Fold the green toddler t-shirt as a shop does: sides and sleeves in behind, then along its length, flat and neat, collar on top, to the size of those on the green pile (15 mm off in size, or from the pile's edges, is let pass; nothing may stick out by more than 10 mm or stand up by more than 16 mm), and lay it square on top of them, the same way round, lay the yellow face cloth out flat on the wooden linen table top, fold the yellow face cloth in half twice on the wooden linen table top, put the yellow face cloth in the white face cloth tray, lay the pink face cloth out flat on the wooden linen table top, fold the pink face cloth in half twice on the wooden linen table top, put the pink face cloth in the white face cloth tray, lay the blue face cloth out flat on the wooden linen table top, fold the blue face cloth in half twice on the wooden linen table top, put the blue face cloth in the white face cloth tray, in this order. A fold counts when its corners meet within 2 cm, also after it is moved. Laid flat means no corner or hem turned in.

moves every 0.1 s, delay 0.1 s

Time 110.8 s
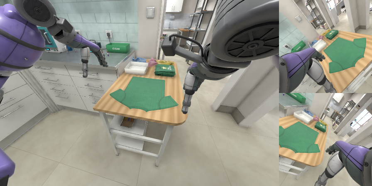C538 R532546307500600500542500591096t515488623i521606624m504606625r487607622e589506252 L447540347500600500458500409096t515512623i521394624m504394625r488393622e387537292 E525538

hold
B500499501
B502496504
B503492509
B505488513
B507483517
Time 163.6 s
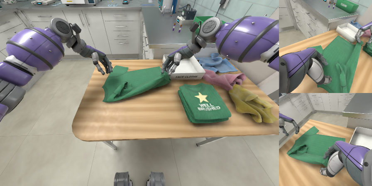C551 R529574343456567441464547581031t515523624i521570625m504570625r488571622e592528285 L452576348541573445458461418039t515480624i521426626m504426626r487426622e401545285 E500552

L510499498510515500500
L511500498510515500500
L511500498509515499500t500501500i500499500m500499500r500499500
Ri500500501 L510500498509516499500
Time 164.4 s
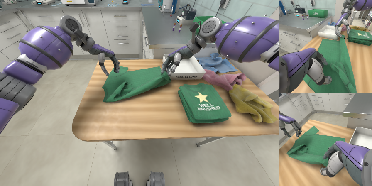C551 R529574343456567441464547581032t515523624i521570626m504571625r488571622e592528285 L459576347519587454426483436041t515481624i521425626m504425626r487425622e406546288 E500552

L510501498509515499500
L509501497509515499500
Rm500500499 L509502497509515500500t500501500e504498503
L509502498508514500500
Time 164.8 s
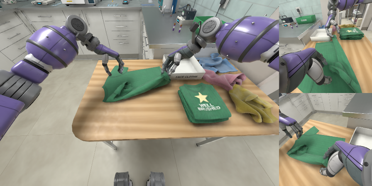C551 R529574343456567441464547581032t515523624i521570626m504570626r488571622e592528285 L463576346511592463413491452041t515481624i521425626m504425626r487425622e408547289 E500552

Ri500500499 L509502498508514499500
R500500500 L509502498508514499500
L509502498508514499500i500499500m500499500r500499500
L508502498508513499500
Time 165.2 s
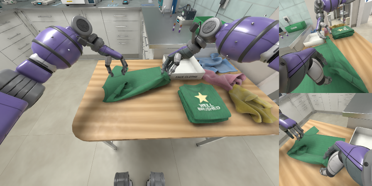C551 R529574343456567441464547581031t515523624i521570625m504570625r488571622e592528285 L467578346504596473404497472042t515482624i521425626m504425626r487425622e411547291 E500552

L508503498508513499500
Rm501500500 L508503498507512500500
L507503498507512500500t500501500
L506503498507511500500
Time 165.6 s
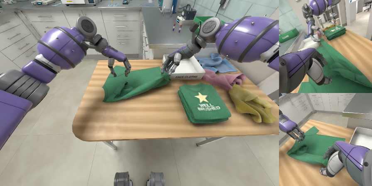C551 R529574343456567441464547581032t515523624i521570625m504570625r488571622e592528285 L470579346502598482401499488043t515482624i521424626m504424626r487424622e412548291 E500552

L506503498506511499500
L506502498506510499500
Ri499500501m500500501 L506502499505509500500
L505503499505508500500
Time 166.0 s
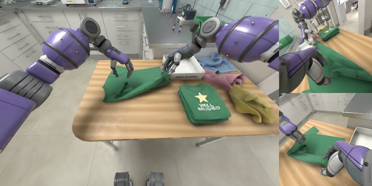C551 R529574343456567441464547581032t515523624i521570625m505570625r488571622e592528285 L472580345500600492400501505044t515482624i521424626m504424626r487424622e414549292 E500552

L505503499505508500500
L504502498504507500500
L503502498503506500500
Rm500500499 L502501499502504499500
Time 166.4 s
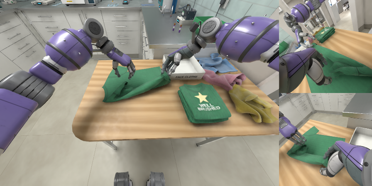C551 R529574343456567441464547581032t515523624i521570626m504570626r488571622e592528285 L474581345500600498401500514044t515483624i521424626m504424626r487424622e415550292 E500552

L501501500
L500500500500500500500
Ri500499499m500499500
hold
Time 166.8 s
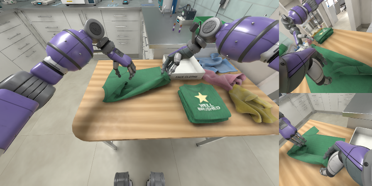C551 R529574343456567441464547581032t515523624i521570626m504571625r488571622e592528285 L475581345500600500402500518044t515483624i521424626m504424626r487424622e415550292 E500552

Li500499500
Lt500504501i499494501m500505497r500501499
Lt500513501i497485501m501521485r501516492
Lt500523500i495479500m501528469r502533473
Rm500501500 Lt500524498i495478497m502524456r502533455
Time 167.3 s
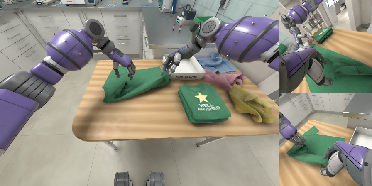C551 R529574343456567441464547581031t515523624i521570625m504570625r488571622e592528285 L475581345500600500402500517050t515491625i519413627m504439616r488435617e415550292 E500552

Ri500501500 Lt501517498i497485497m501510470r502517459
Lm501503486r501504476
Lm501501494r500499490
Lt500501500m500501495r500500494
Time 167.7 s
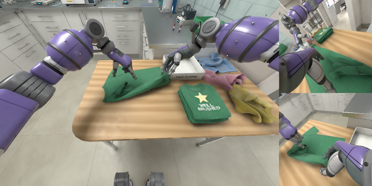C551 R529574343456567441464547581032t515523624i521570625m504571625r488571622e592528285 L475581345500600500402500517071t515512623i515395624m506456579r490460571e415550292 E500552

hold
hold
L500501500t500497501i500501500
Ri500499501 L500503500t500494502i500505502m500500499
L500504500t500496501i500502500
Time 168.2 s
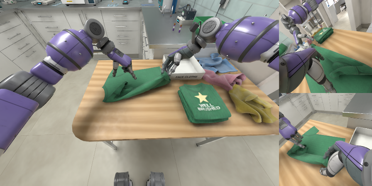C551 R529574343456567441464547581032t515523624i521571625m504571625r488571622e592528285 L475581345500600500402500517071t515512623i515397625m506457575r490460566e415550292 E500552

Rm500499500 L501504500t500497501i500502501
L501504501t500493502i500507502m500500498r500500498
L500504501t500496500i500504500m500500501r500499500
Ri500500499 L500504500m500500501r500500501
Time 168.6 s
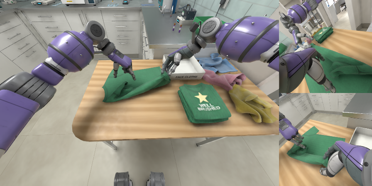C551 R529574343456567441464547581031t515523624i521570626m504570625r488571622e592528285 L475583345500600500402500517062t515506625i515402626m506457573r490460565e415551292 E500552

L500504500t500500499i500499499r500500501
L500504500t499498499i499502499
L501504500t499496500i499504500
L501504500t500495500i500504500
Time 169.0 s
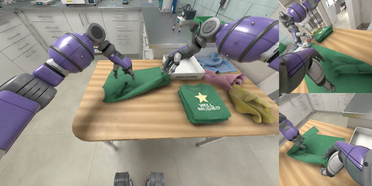C551 R529574343456567441464547581031t515523624i521570625m504570625r488571622e592528285 L475585345500600500402500517055t515502624i515407625m506457574r490460566e415552291 E500552

Ri499501500 L500503500t500495500i500505500
L500503500t500496500
L500504500t500496500i500504500
Rm501500500 L501504500t500496500i500504500
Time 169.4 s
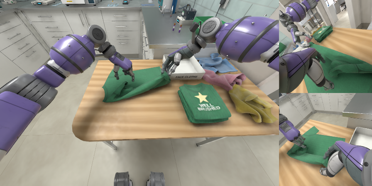C551 R529574343456567441464547581031t515523624i521570625m504570625r488571622e592528285 L475586345500600500402500517048t515496624i515412625m506457574r490460566e415552291 E500552

L500504500t500496500i500505500
L500504500t500496500i500504500
L500504500t500496500i500505500
Ri500500501 L501504500t500496500i500504500
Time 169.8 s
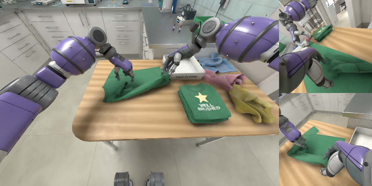C551 R529574343456567441464547581032t515523624i521570625m504570625r488571622e592528285 L475588345500600500402500517041t515492624i515417625m506457574r490460566e416553291 E500552

L501504500t500496500i500505500
L500504500t500496500i500504500
L500503500t500496500i500505500
L500504500t500496500i500503500
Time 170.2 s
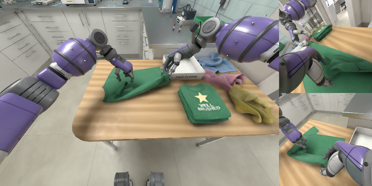C551 R529574343456567441464547581032t515523624i521570626m504570626r488571622e592528285 L475589345500600500402500517032t515487624i515423626m506457574r490460566e416554291 E500552

Ri500500499m500500499 L500505500t500496500i500504500
L501506500t500496500
L501506500t500496500i500504500e498499500
Rm499500500 L500506500t500496500e498499500
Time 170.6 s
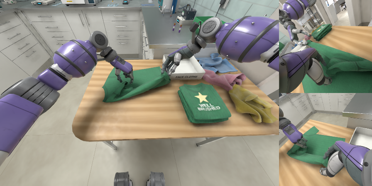C551 R529574343456567441464547581032t515523624i521570625m504570625r488571622e592528285 L475591345500600500402500517026t515483624i515426626m506457574r490460566e416554291 E500552

L499505501i500504499
Lt501493499i501508499m500500498r500500498
L501501500t500499500i500501500m501500500r501500500
Li500498500m500500501r500500501
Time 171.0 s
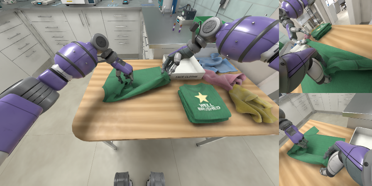C551 R529574343456567441464547581032t515523624i521570625m503571625r488571622e592528285 L475593345500600500402500517019t515478624i516431625m506457574r490460566e416554291 E500552

Rm501499500 Lt499501500i499499500r500500501
Lt500495499i500505499m500500499r500500499
Ri500499500m501499501 Lt501490498i501510498m500500497r500500497
Lt501489498i501511498m500500497
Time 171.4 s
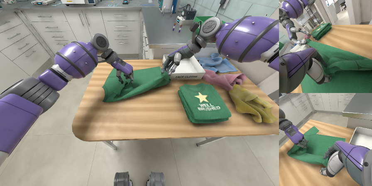C551 R529574343456567441464547581032t515523624i521570625m504570625r488571622e592528285 L476593345500600500402500517015t515475624i516434625m506457573r490460565e416554291 E500552

Lm500500497r500500497
Lt500495499i500505499m500500497r500500497
Lt500496499i500504499m500500497
Lt500496500m500500497r500500497
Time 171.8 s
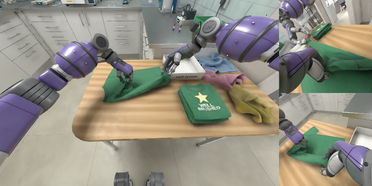C551 R529574343456567441464547581031t515523624i521569625m504570626r488571622e592528285 L476593345500600500402500517001t516466622i516443623m506457570r490460562e416554291 E500552

Li500503500m500500497
Ri500501500m500500499 Lt500497500i500503500m500500497r500499497
Ri500501501 Lt500497499i501504499m500500497
Rm500501499 Lt500495499i501505499r500499498
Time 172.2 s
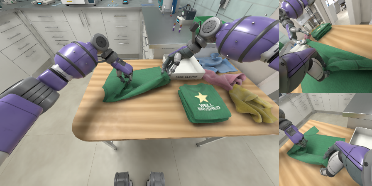C551 R529574343456567441464547581031t515523624i521570625m504570626r488571622e592528285 L476593345500600500402500517000t516463622i517445623m507457566r490459559e416554291 E500552

Lm500499498r500499498
hold
Lt500494498i500505498m500499499r499499499
Li501506498
Ri500500499m500499500 Lr500499500
hold
hold
Rm500500501
Ri499500500
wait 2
